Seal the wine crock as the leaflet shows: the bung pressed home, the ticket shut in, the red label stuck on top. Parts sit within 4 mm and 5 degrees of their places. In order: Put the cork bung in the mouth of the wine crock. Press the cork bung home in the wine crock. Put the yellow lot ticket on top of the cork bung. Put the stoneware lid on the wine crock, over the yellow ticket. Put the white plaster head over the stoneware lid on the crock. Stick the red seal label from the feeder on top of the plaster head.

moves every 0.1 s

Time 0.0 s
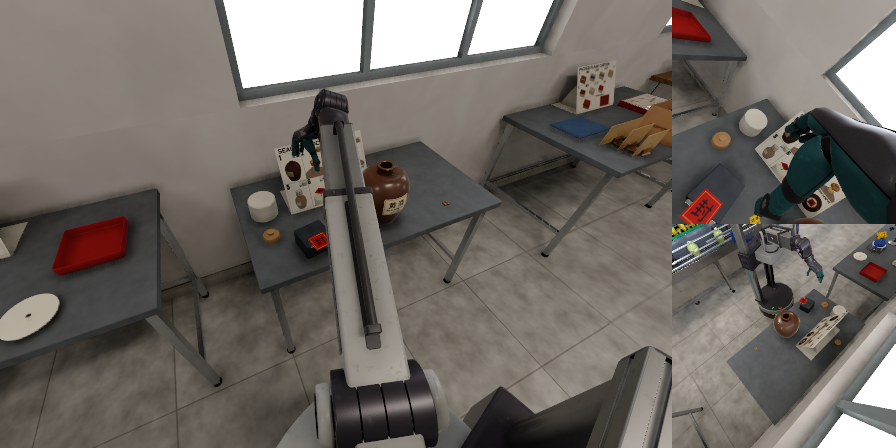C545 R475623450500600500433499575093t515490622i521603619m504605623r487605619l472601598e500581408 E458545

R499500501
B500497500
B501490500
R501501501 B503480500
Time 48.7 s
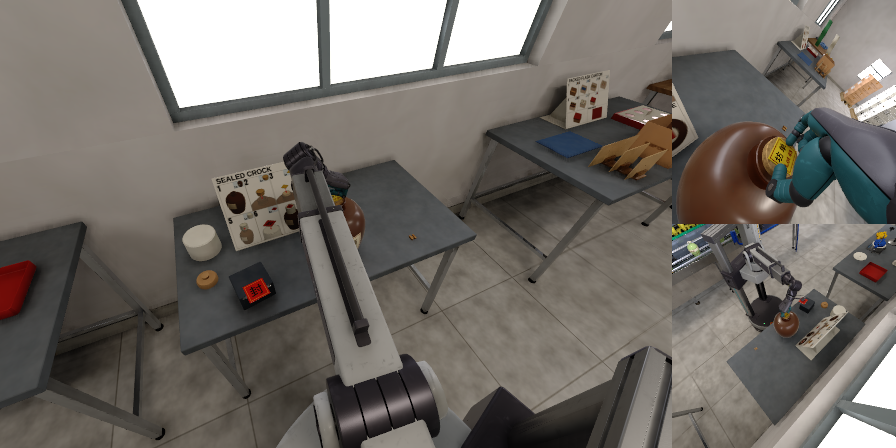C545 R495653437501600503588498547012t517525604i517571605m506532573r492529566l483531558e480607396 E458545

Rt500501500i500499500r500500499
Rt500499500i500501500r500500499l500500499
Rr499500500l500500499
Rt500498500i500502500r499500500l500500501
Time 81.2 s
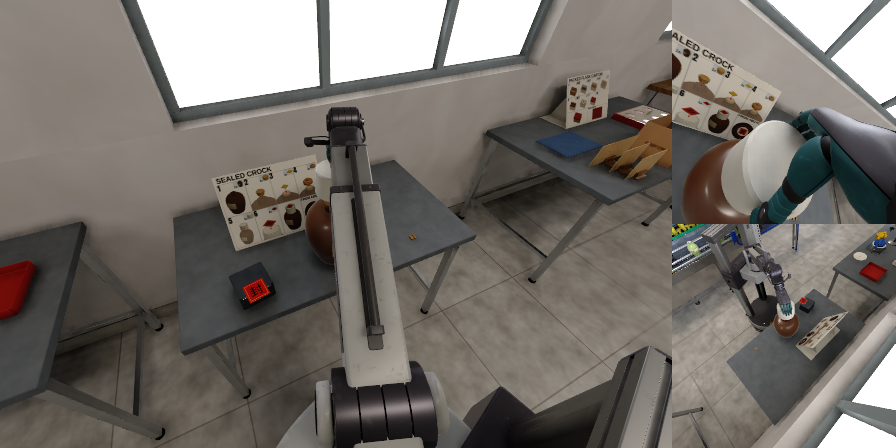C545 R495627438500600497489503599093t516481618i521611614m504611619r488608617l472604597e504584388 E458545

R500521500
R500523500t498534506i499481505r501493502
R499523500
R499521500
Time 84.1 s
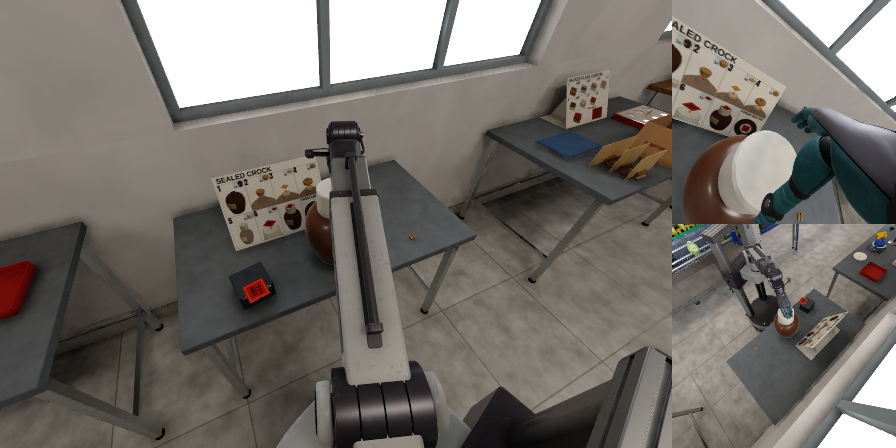C545 R495632438500600498489502599093t515472610i522622607m504624610r488624607l470618585e504589388 E458545

R500481501
R500492501
R499499501
R499500501
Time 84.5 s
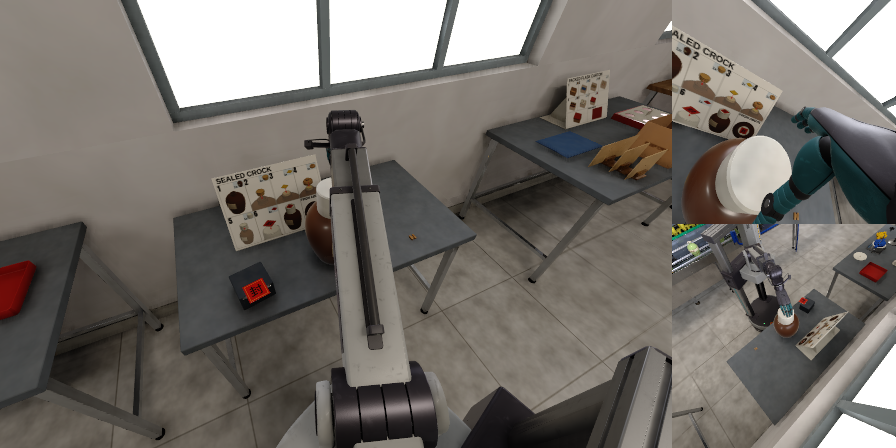C545 R495627438500600497489503599093t515472610i522622607m504624610r488624607l470618585e504585388 E458545

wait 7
R499501501
hold
hold
hold
R500498501
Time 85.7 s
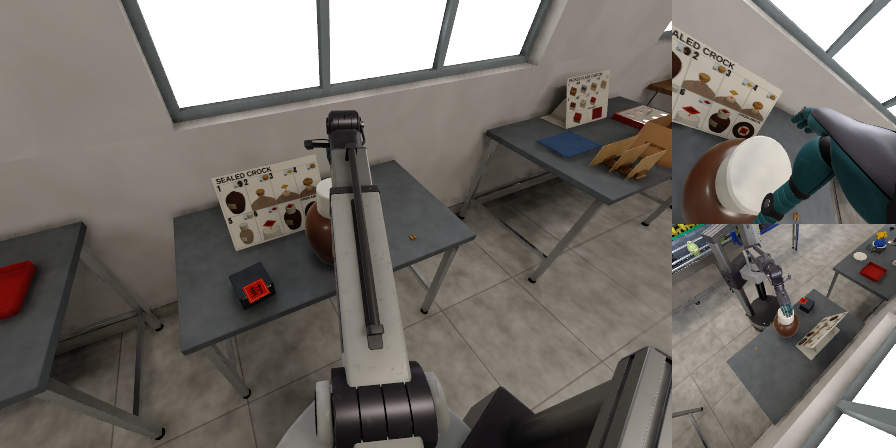C545 R495628438500600497489503599093t515472610i522622607m504624610r488624607l470618585e504585388 E458545

R500492501e500491500
R499484501e500483500
R499478501e500477500
R499474500e500475500
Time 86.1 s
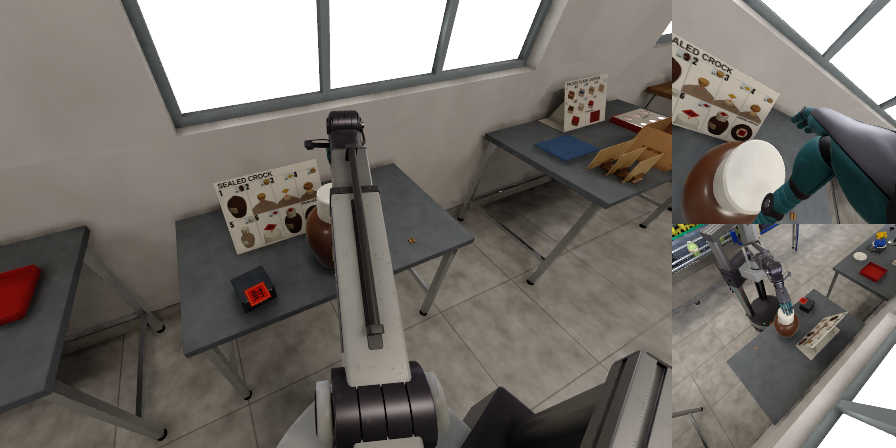C545 R496624435500600497490503599093t515472610i522622607m504624610r488624607l470618585e505581385 E458545

R499473500e500474500
R499475501e500476501
R499480501e500479500
R500486501e500485500
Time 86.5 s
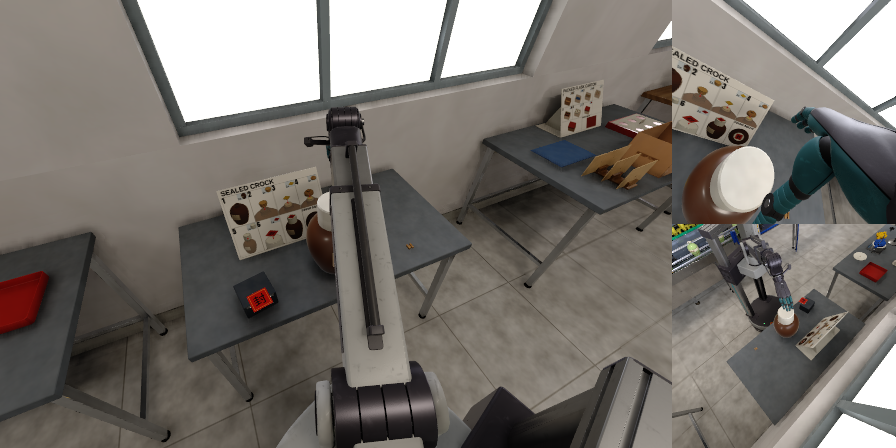C545 R502624436500600497490503599093t515472610i522622607m504624610r488624607l470618585e510582387 E458545

Re500493500
R499499501
hold
hold
hold
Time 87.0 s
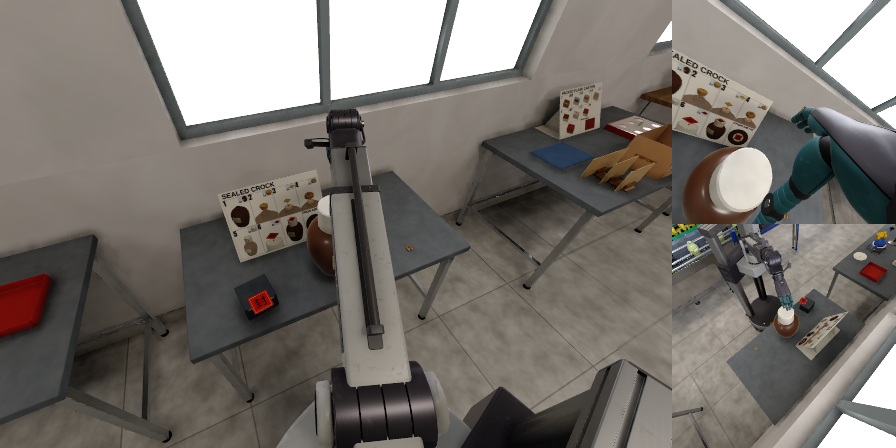C545 R496625435500600497489503599093t515472610i522622607m504624610r488624607l470618585e505583386 E458545

hold
Rt500501502i500499502m500499501
Rt501504506i501493506m500495504r499486507l500496504
Rt500512510i502488509m501489508r500446507l502470518
Rt501515509i502487509m502487510r502422488l506436512
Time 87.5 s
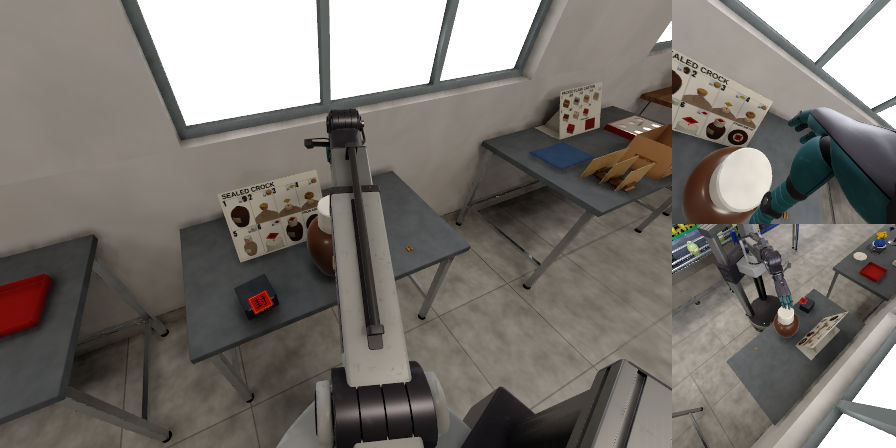C545 R496625435500600497489503599093t515480619i523613615m505616617r487586617l471599599e505583386 E458545

Rt500513505i501489506m502487508r504431468l510427486
Rt502506502l509448470
Rt500503500l506478474
Rt499501500r501498493
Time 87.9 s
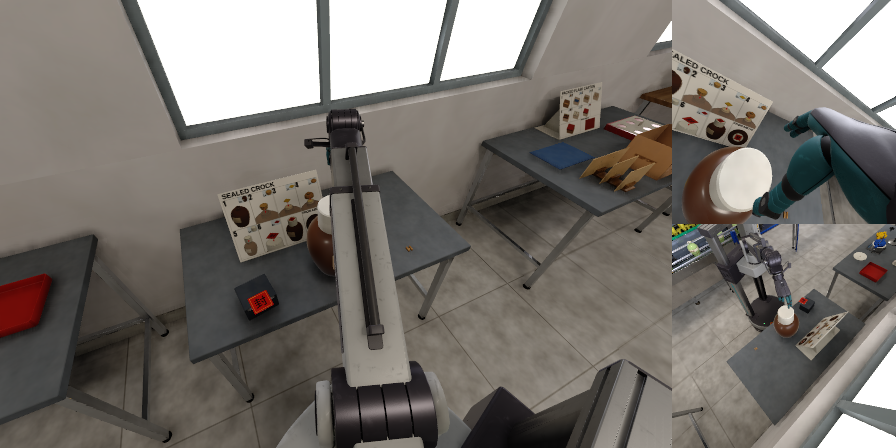C545 R496625435500600497489503599093t516490622i524604619m506605623r491534584l481533574e505583386 E458545

Rr501498493l502499495
B500497500
Rr500498497l500500499 B500492500
B499487500
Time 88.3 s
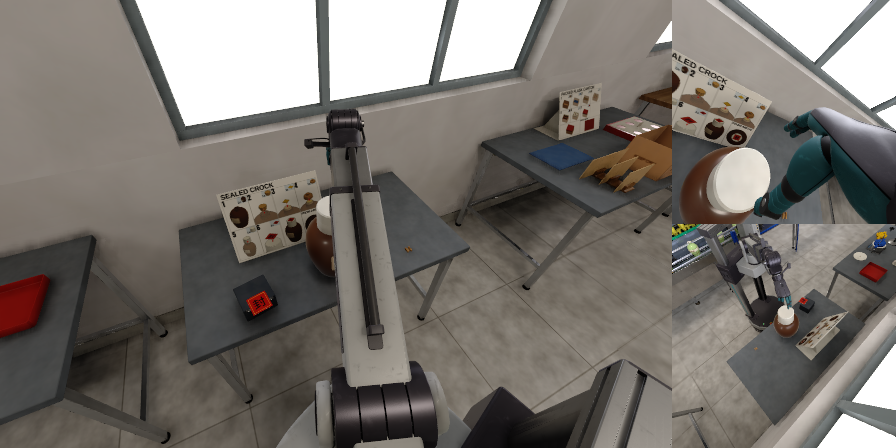C545 R497625436500600498489502599093t515490622i524604619m506605623r491532579l482532571e506583386 E458545

B498482500
B498476500
B498470500
B498465499
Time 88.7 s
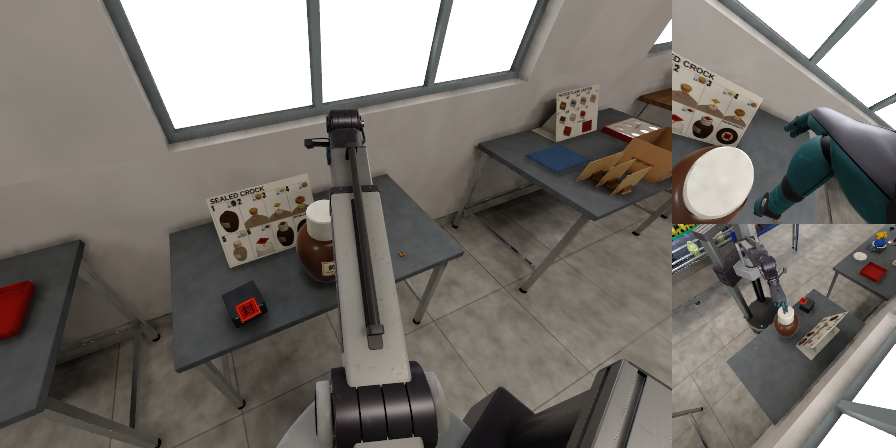C545 R498625436500600498490502599093t515490622i524604619m506605623r491531579l482532571e506583385 E458545

B498460499
B498456500
B497452500
B496448500
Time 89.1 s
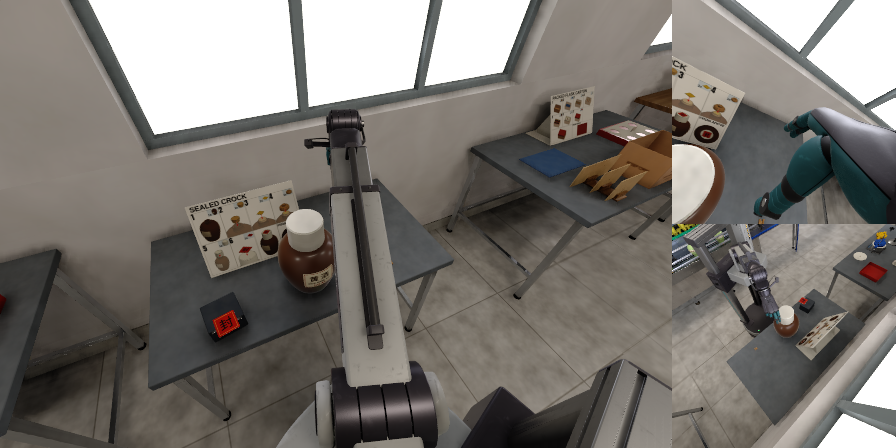C545 R503624436500600498489503599093t515490622i524604619m506605623r491531579l482532571e511582385 E458545

B496444500
B496442499
B496439499
B496437500
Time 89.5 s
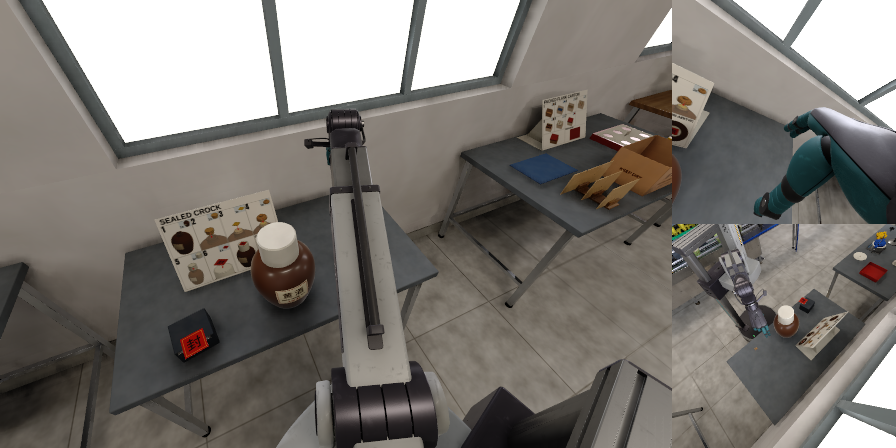C545 R500627436500600498490502599093t515490622i524604619m506605623r491531579l482532571e506585385 E458545

B496435500
B496435499
B496435499
R499500500 B496435500
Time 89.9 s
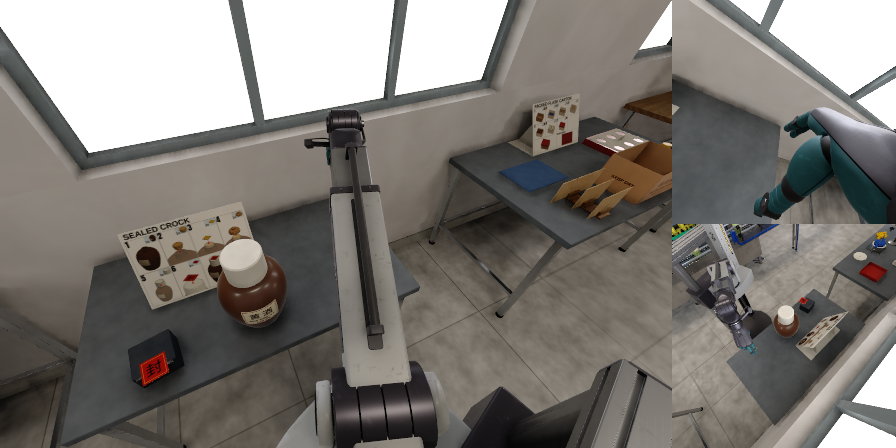C544 R501625439500600497490503599093t515490622i524604619m506605623r491531579l482532571e507583387 E458545

B496434500
B496436500
B496438500
B496440499
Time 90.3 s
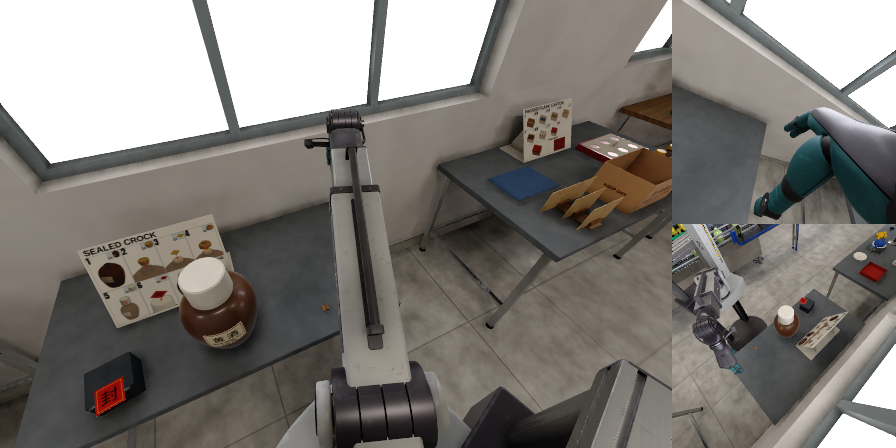C545 R496629437500600497490503599093t515490622i524604619m506605623r491531579l482532571e502587385 E458545

B496443499
B497445500
B497448500
B497453500
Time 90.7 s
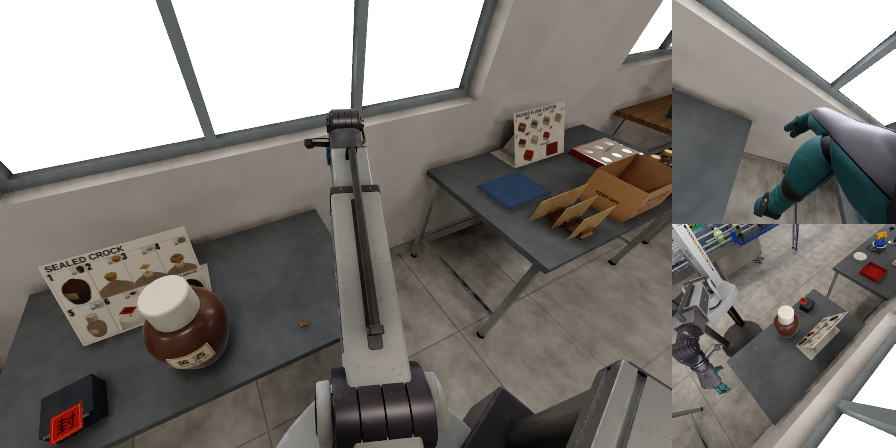C546 R503628428500600497489503599093t515490622i524604619m506605623r491531579l482532571e510585376 E458545

B497458500
B497462499
B498466499
B499472500
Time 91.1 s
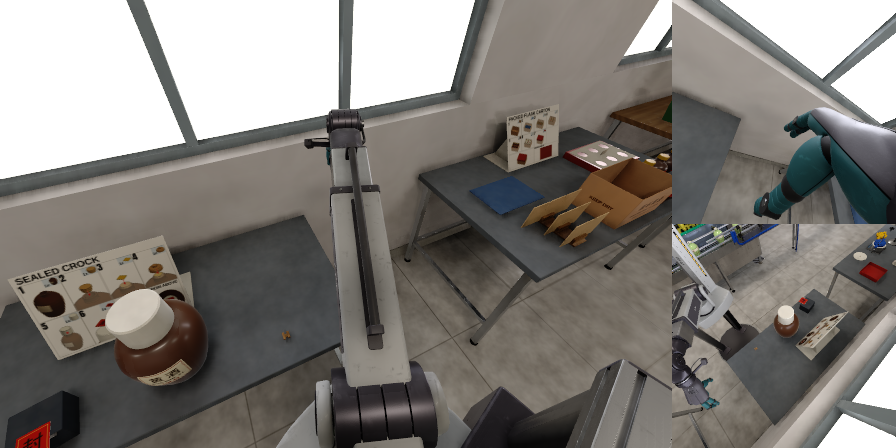C546 R498631434500600497491503600093t515490622i524604619m506605623r491531579l482532571e505589384 E458545

B499477500
B499483500
B499489500
B499494500
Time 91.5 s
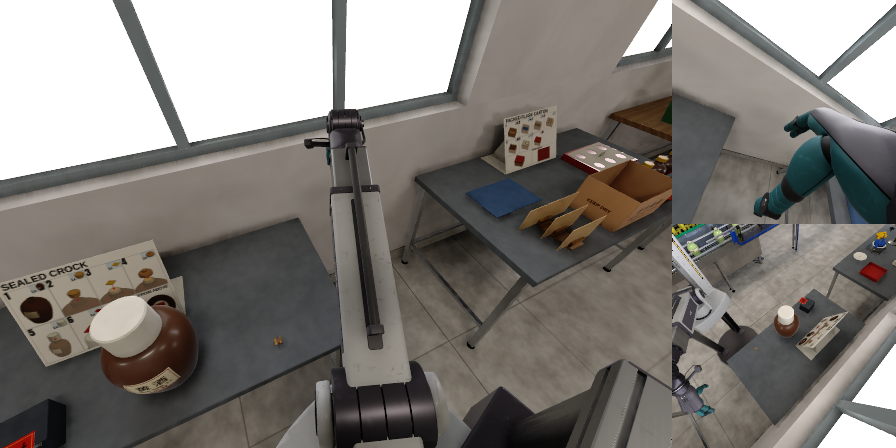C544 R494620435500600497489503599093t515490622i524604619m506605623r491531579l482532571e503578385 E458545

hold
hold
hold
E509500
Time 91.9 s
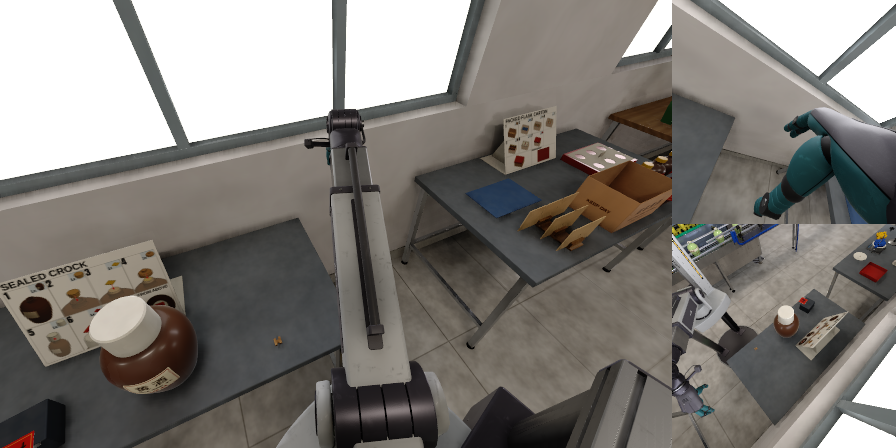C544 R494620435500600497489503599093t515490622i524604619m506605623r491531579l482532571e504578386 E458545

E530501
E562502
E594503
E621504
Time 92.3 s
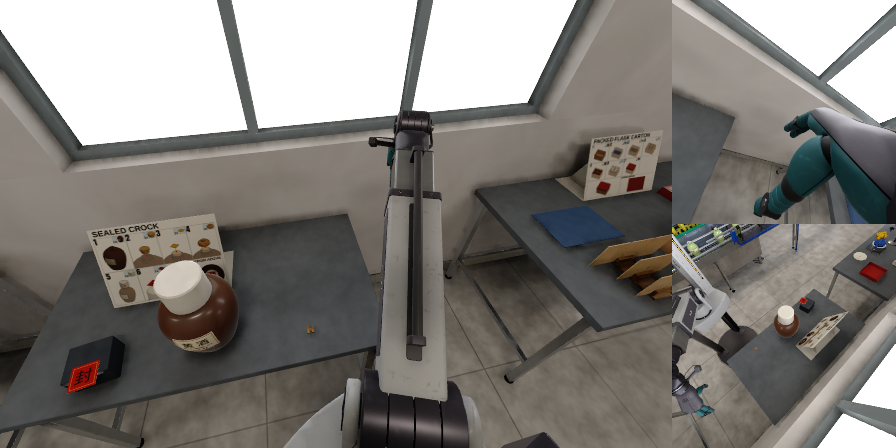C545 R541625430500600497512503599093t515490622i524604619m506605623r491531579l482532571e539583379 E475545

E637505
E643505
E636504
E618504
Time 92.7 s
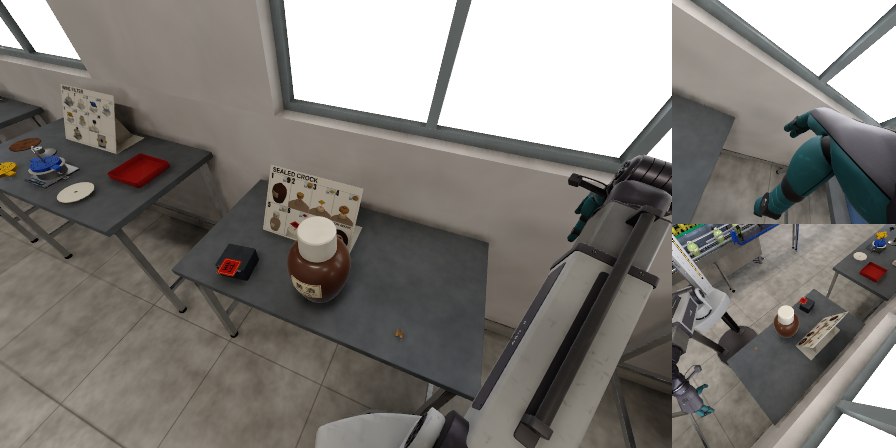C547 R648624372498600498567503574093t515490622i524604619m506605623r491531579l482532571e618582332 E510547

E590503
E554502
hold
hold
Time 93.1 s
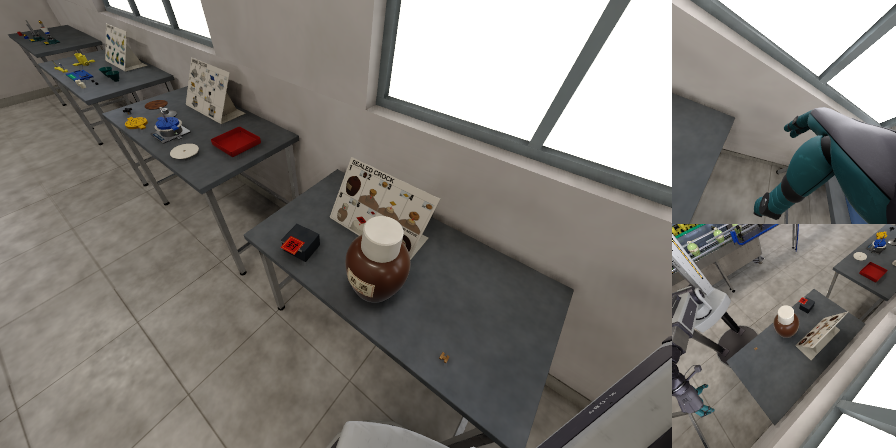C547 R686623321498600499586503551093t515490622i524604619m506605623r491531579l482532571e645581292 E524547

hold
hold
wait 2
R487500509498495499500t500501499i500498500m500498500
R472499518496489497500t500505499i500495501m500495500
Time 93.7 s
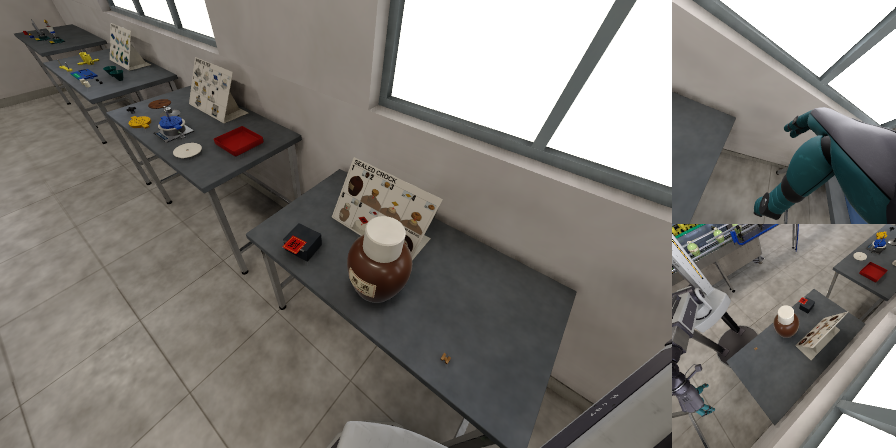C547 R685623321498600498585503553093t515491622i524603619m506605623r491531579l482532571e644581292 E524547

R457498526494484496500t500508499i500493502m500491500
R448498531492480496500t500510500i500491503m500490500
R444498533492479495500t500510500i500490503m500489500
R444499533492478495500t500510500i500490502m500489500
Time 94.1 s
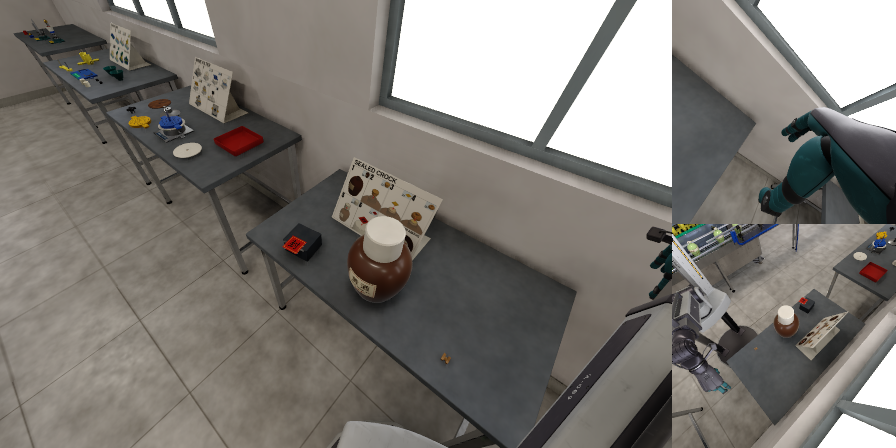C547 R663622333509599487567503574077t515502622i524593622m506593623r491531579l482532571e626580301 E524547

R444500533492478495500t500511500i500491501m500489500
R443500533493478495500t500509500i500491500m500489500
R443500532493478495500t500507500i500491500m500490500
R443500531493478494500t499506500i500490500m500490500
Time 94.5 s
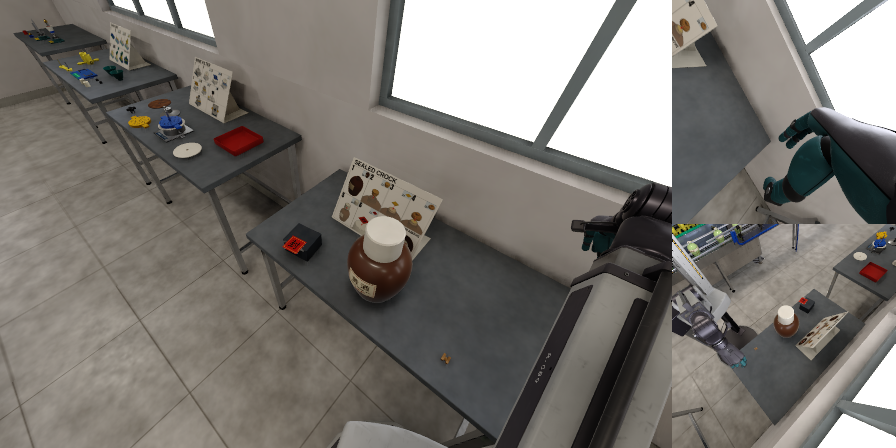C547 R638621346524595481540508591052t516513622i524581623m506579623r491531579l482532571e605580310 E524547

R443501531493478494500t499506500i500490500m500489500
R442502532493478494500t500506500i500489500m500489500
R443503531494479494500t500507500i500489500m500495500
R444503530494479494500t500507500i500494500m500495500
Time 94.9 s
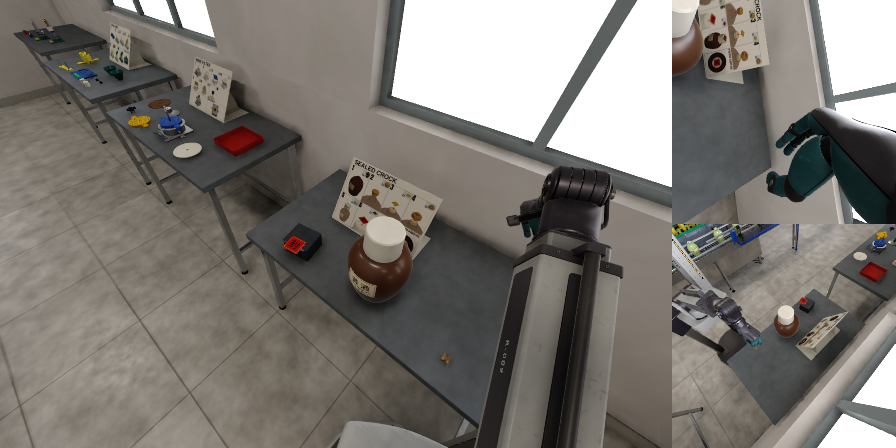C547 R613622360541590482510516598031t515521622i524567623m506567623r491531579l482532571e585581320 E524547

R444504529494478494500t500508500i500496500
R442505529494478494500t500509500m500497500
R442507528494478493500t501506499i500495499m500496499r500500498l501500499
R444508527494478493500t500499500i500499500m500499500r500500499l501500500
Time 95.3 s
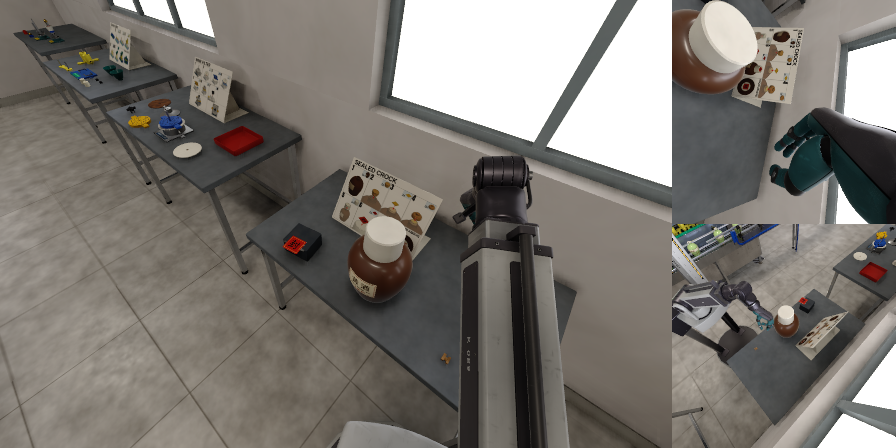C547 R587624372556582489480526594017t515530622i524562623m506563623r491531578l482532570e565583329 E524547

R444509527495478494500t500501500
R443511527495478493500t500507498i499498499m500497499r500499499
R442513525495478493500t501516495i499492498m499493497r500499496l501499497
R442515524495478493500t500500501i500502500m500501500r500500499l500500501
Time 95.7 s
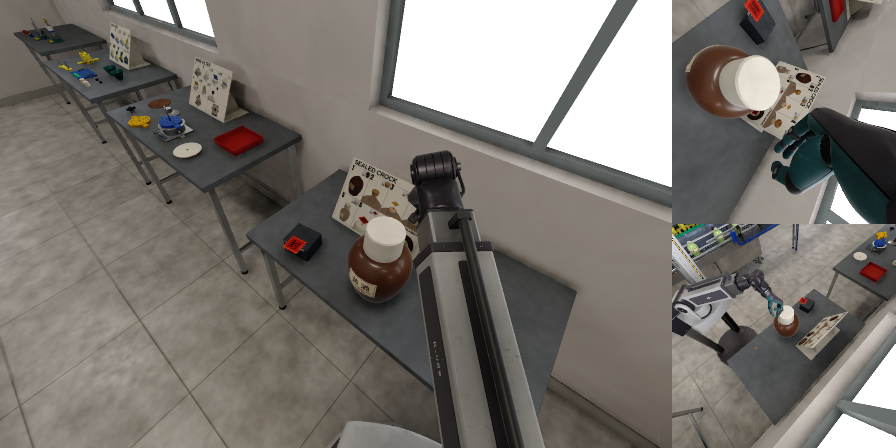C547 R562628384567574503454538580007t516537620i523559622m506559621r491531577l482532569e545586338 E524547

R444518523495478493500r500500501
R446520521496478493500i501505501
R446524520496478493500m500502501
R446527519496477493500
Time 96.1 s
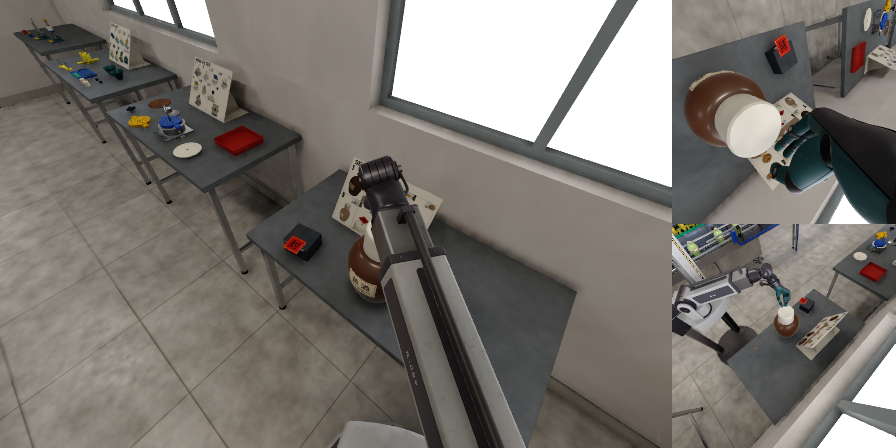C547 R537637393572566521437550559015t515532622i524563623m506563623r491531579l482532570e526593345 E524547

R447530517496477493500
R450533515496478492500r500500499
R452536513496478492500
R452539512496478493500
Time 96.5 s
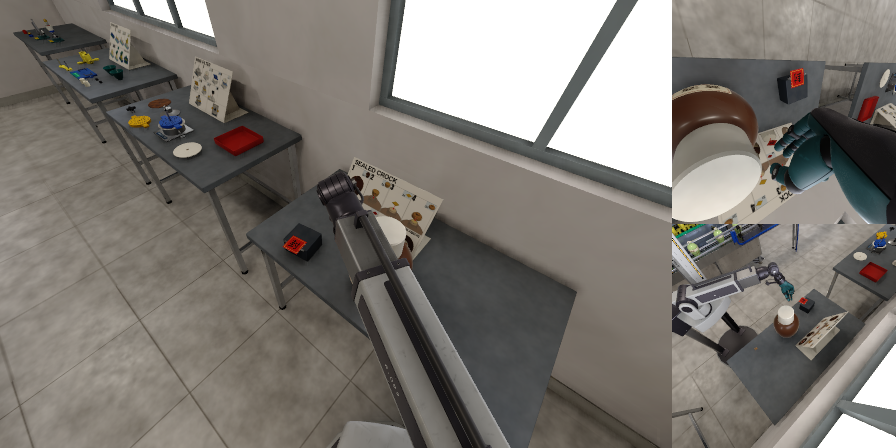C547 R513651400570558542429563532016t515532622i524563623m506563623r491531578l482532571e508605351 E524547

R455541512496478493500
R457542511497477493500
R458544510497477493500
R459545509496477493500
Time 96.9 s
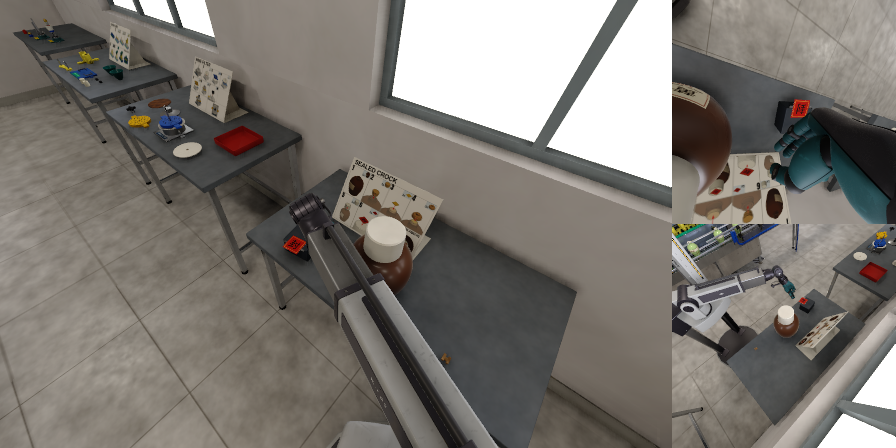C547 R493669405559552561431573505016t515532622i524563623m506563623r491531578l482532571e493621354 E524547

R459546510496477493500
R461545510497478493500
R461546510497478493500
R462546511497478493500
